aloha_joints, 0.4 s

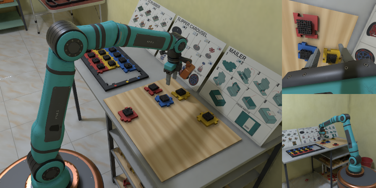R joints 6 15 96 0 68 70, 784 -81 78, 0 1 -100, 97 22 0, 58. Camera -84 -807 893, 52 58 -63, 76 -66 2
[0.113, 0.261, 1.682, 0.007, 1.195, 1.230, 0.53]

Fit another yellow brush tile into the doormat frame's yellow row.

[0.199, 0.298, 1.649, 0.002, 1.191, 1.486, 0.53]
